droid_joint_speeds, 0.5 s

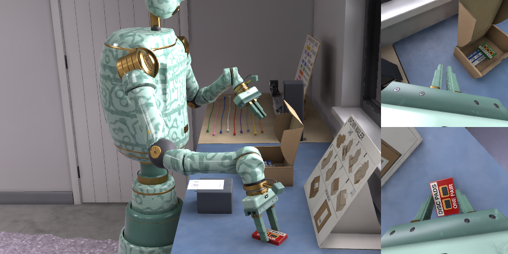R joints 27 29 6 71 51 -96 38, 519 -503 17, 29 -12 -95, -39 -92 0, 53. L joints 6 36 -15 139 57 -95 32, 418 203 169, 64 -27 -72, -54 -83 -17, 10. Torso joints 382. Base. Camera 638 -1770 702, -25 93 -28, 97 24 -4

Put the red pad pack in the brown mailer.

[0.03, 0.00, 0.10, 0.35, 0.22, -0.52, 0.26, 0.58, 0.00, 0.00, 0.00, 0.00, 0.00, 0.00, 0.00, 0.91, 0.000, 0.000, 0.000, 0.000]
